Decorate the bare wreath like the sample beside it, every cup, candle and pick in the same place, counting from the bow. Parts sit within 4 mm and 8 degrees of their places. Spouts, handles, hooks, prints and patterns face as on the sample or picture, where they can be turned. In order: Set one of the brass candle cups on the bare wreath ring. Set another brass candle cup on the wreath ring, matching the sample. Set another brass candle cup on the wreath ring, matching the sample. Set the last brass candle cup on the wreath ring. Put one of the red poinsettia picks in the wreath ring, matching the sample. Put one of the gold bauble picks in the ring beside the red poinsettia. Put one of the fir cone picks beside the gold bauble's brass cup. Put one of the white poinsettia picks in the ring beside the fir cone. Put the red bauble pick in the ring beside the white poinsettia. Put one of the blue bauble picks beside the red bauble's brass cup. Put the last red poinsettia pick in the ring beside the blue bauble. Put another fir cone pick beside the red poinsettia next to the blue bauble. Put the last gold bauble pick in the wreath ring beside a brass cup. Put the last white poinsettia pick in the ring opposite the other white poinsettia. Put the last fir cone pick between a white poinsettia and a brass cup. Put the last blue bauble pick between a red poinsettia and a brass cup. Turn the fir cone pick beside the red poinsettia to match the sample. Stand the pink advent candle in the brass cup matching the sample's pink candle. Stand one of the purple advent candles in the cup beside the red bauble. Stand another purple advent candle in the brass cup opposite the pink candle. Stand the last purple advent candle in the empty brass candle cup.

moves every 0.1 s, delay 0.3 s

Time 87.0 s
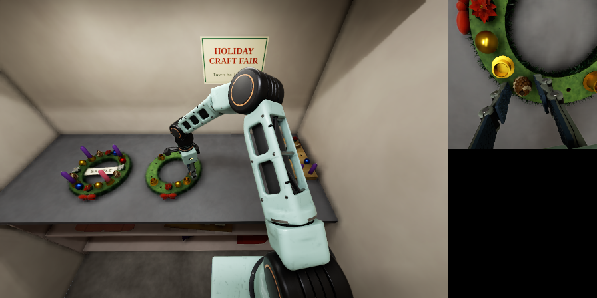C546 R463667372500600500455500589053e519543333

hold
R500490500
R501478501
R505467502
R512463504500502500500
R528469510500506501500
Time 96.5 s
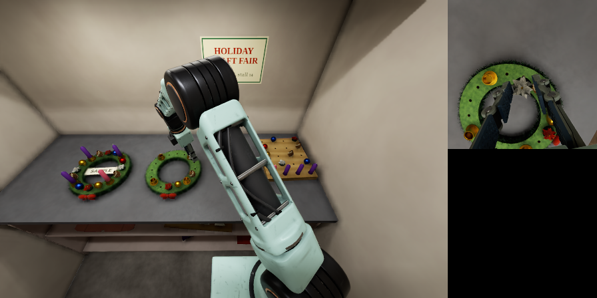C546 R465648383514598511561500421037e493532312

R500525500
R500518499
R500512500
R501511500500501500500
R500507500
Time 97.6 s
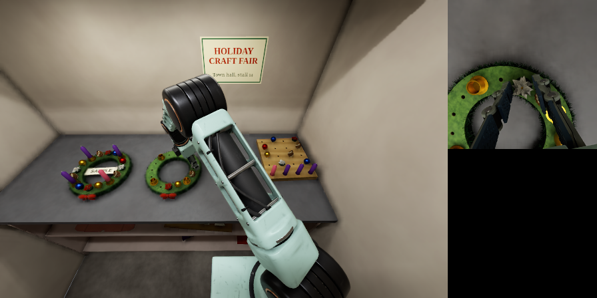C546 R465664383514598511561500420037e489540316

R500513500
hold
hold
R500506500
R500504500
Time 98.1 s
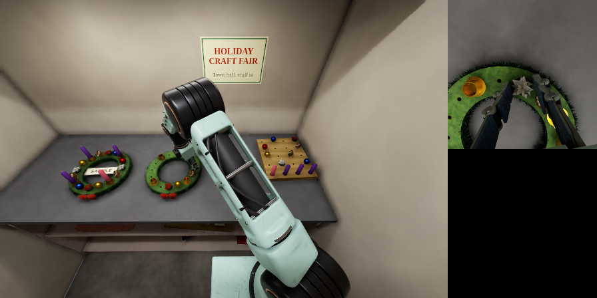C546 R465667383515598511561500420037e488542318

hold
hold
R500502500500500500511
R500501500
R500500500
hold
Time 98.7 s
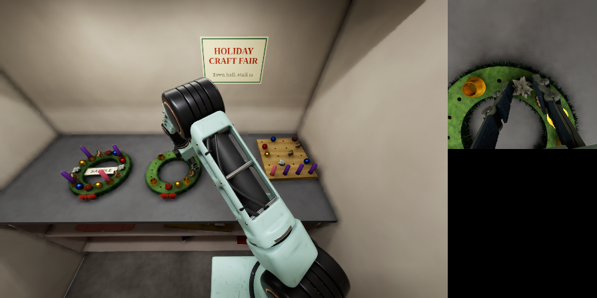C546 R465667383515598511560500420039e488542317

hold
hold
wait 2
R500490501
R501478501
R505467502500499500500
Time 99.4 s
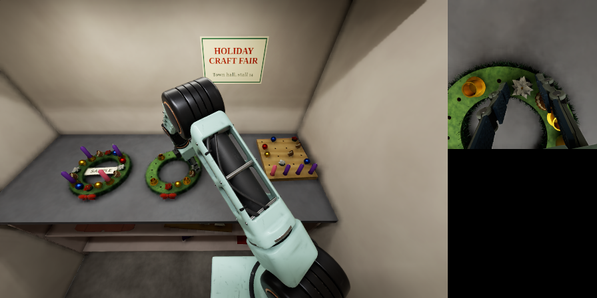C546 R465667383515598511561500420049e488542317

R512462504
R528469510498497501500
R543480516497494501500
R551491520497492501500
R552498520497492501500
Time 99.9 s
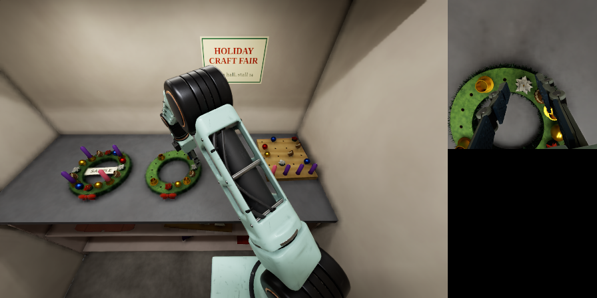C546 R469653384514598511562500421049e496533314

R553502520497492501500
R553503521498492502500
R553502521498492502500
R552502520498492501500
R552502519498492501500
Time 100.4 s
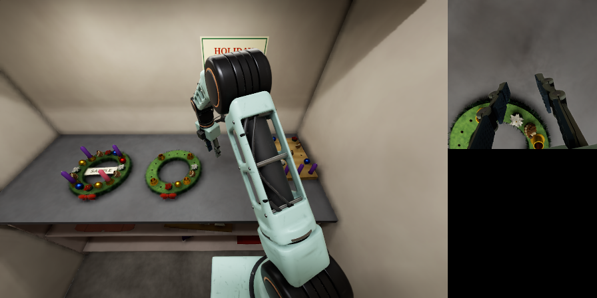C546 R496650395510599508573498431049e513531321

R552502520498492502500
R552502520498492502500
R552502520498492502500e536515514
R552502520498492502500
R552502520498492502500
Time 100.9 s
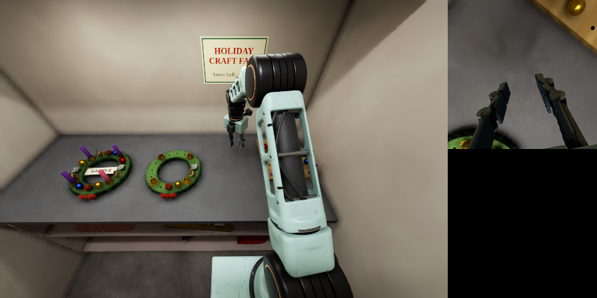C546 R525651406506600505582498443049e530535329

R551502519498492502500
R549502518499493502500
R539502515499495501500
R525501510
R512500505500499500500
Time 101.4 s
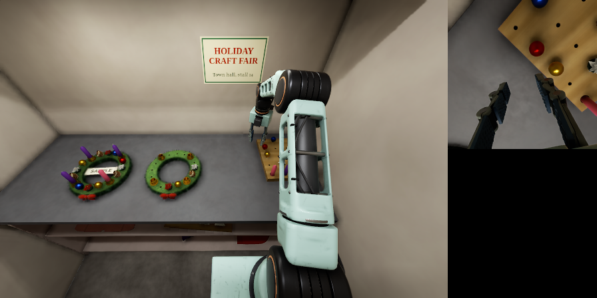C546 R553652416501600500590499457049e549548336

R504500501
hold
hold
hold
R501510501
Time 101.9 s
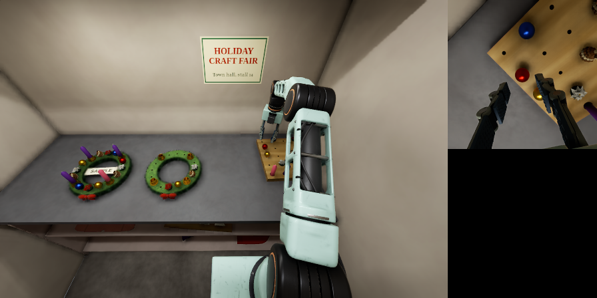C546 R563652420500600500592500460049e552553338

R501521501
R501529500
R500529500
R500524500
R500517501
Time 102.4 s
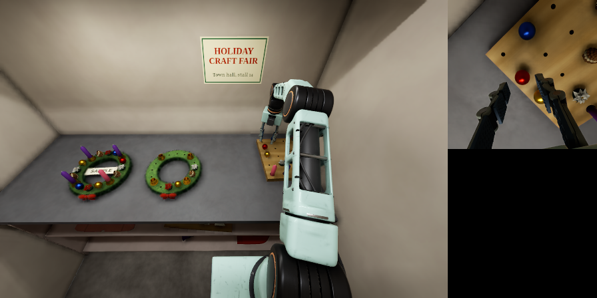C546 R563658420500600500592500460049e552557340

R500509500
hold
hold
hold
R500500500500500500474
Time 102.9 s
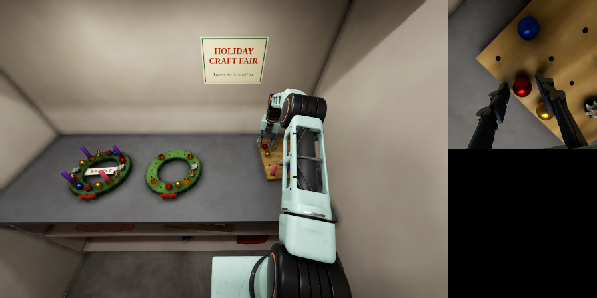C546 R563668420500600500592500460049e552561342

hold
hold
hold
hold
hold
hold
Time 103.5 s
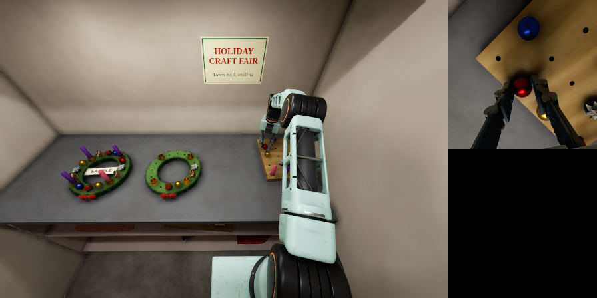C546 R563668420500600500592500460030e552561342

R500500500500500500504
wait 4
R500490500
R500478500
R497465499
R490461497500499500500
R475464493500497500500
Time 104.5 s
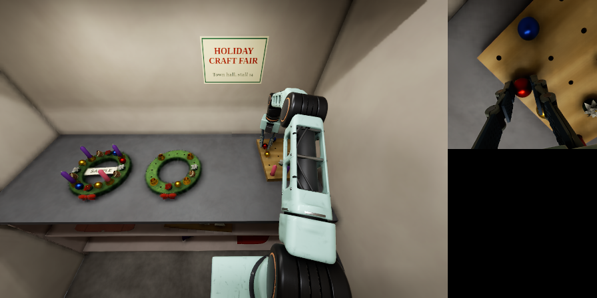C546 R563663420500600500592500460029e552558341

R460472489500496500500
R450484487499495500500
R446493486499494500500
R445499486500494500500
R446499486500494500500
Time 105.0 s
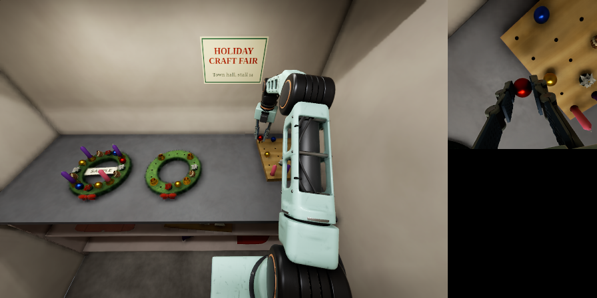C546 R547647416500600500594500465029e545544335

R447499486499494500500
R445499485499494500500
R445500485500495501500e480494495
R446499486500495501500e481496495
R447499486500494500500e478498496
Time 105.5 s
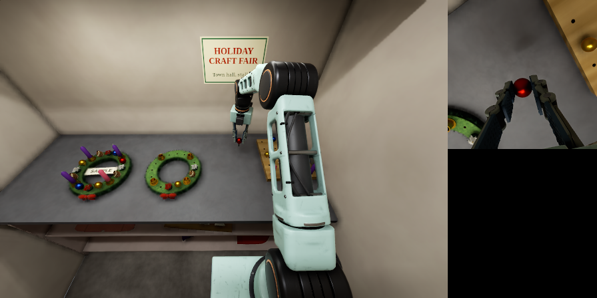C546 R517646408501600500597499476029e531538331

R445499486500494500500
R445499486500494501500
R446499485500494501500
R447499486500495500500
R450499487500495500500
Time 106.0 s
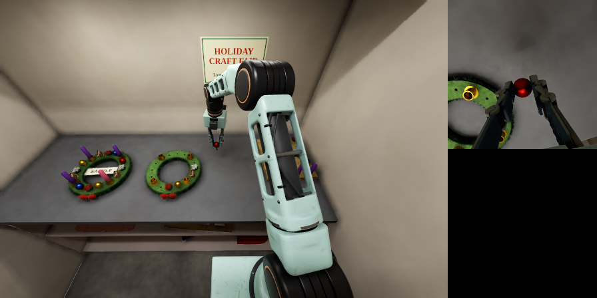C546 R488646400500600500599500487029e519537328

R460499489
R473500492500498501500
R486500496
hold
hold
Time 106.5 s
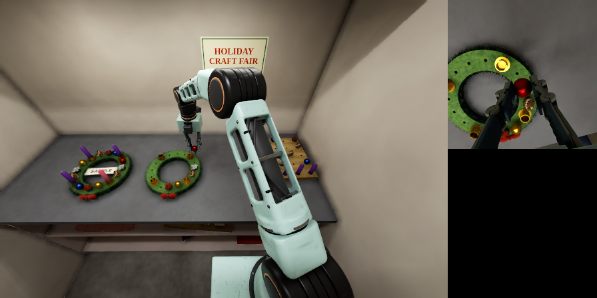C546 R464645394500600500600500494029e507540326

hold
R499510501
R499522501
R499531501
R500534500
